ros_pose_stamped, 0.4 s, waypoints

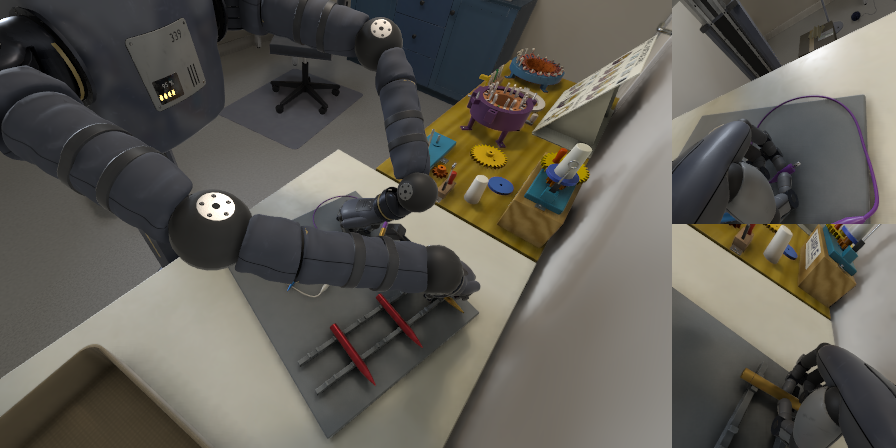R 691 11 17, 1 -1 -100, 47 88 0, 0, tips 17 37 105, 19 56 107, 6 45 62, -10 42 56, -22 41 51. L 472 85 6, -1 7 -100, 99 14 0, 0, tips 19 -38 105, 19 -55 107, 7 -44 64, -10 -41 57, -21 -40 52. Base. Camera 607 -390 603, -24 60 -76, 89 44 7
right_pose: {position: {x: 0.6907, y: 0.0107, z: 0.0167}, orientation: {x: 0.241, y: 0.970, z: -0.003, w: 0.006}}
right_gripper: {position: 0.0000}
right_thumb: {thumb_x: 0.0171, thumb_y: 0.0372, thumb_z: 0.1045}
right_index: {index_x: 0.0186, index_y: 0.0564, index_z: 0.1074}
right_middle: {middle_x: 0.0065, middle_y: 0.0450, middle_z: 0.0622}
right_ring: {ring_x: -0.0097, ring_y: 0.0420, ring_z: 0.0564}
right_little: {little_x: -0.0219, little_y: 0.0415, little_z: 0.0513}
left_pose: {position: {x: 0.4722, y: 0.0850, z: 0.0057}, orientation: {x: -0.657, y: -0.753, z: -0.023, w: 0.025}}
left_gripper: {position: 0.0000}
left_thumb: {thumb_x: 0.0193, thumb_y: -0.0382, thumb_z: 0.1048}
left_index: {index_x: 0.0188, index_y: -0.0553, index_z: 0.1071}
left_middle: {middle_x: 0.0066, middle_y: -0.0435, middle_z: 0.0638}
left_ring: {ring_x: -0.0096, ring_y: -0.0413, ring_z: 0.0569}
left_little: {little_x: -0.0214, little_y: -0.0404, little_z: 0.0520}
base: {forward: 0.0000, left: 0.0000, turn_left: 0.000}

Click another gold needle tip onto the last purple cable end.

right_pose: {position: {x: 0.6887, y: 0.0076, z: 0.0325}, orientation: {x: 0.252, y: 0.967, z: 0.003, w: 0.021}}
right_thumb: {thumb_x: 0.0209, thumb_y: 0.0574, thumb_z: 0.0916}
right_index: {index_x: 0.0235, index_y: 0.0350, index_z: 0.0920}
right_middle: {middle_x: 0.0065, middle_y: 0.0450, middle_z: 0.0621}
right_ring: {ring_x: -0.0098, ring_y: 0.0423, ring_z: 0.0560}
right_little: {little_x: -0.0212, little_y: 0.0407, little_z: 0.0518}
left_pose: {position: {x: 0.5059, y: 0.0874, z: 0.0220}, orientation: {x: -0.568, y: -0.823, z: -0.015, w: -0.006}}
left_thumb: {thumb_x: 0.0204, thumb_y: -0.0572, thumb_z: 0.0916}
left_index: {index_x: 0.0238, index_y: -0.0355, index_z: 0.0918}
left_middle: {middle_x: 0.0066, middle_y: -0.0443, middle_z: 0.0626}
left_ring: {ring_x: -0.0104, ring_y: -0.0420, ring_z: 0.0563}
left_little: {little_x: -0.0216, little_y: -0.0419, little_z: 0.0506}
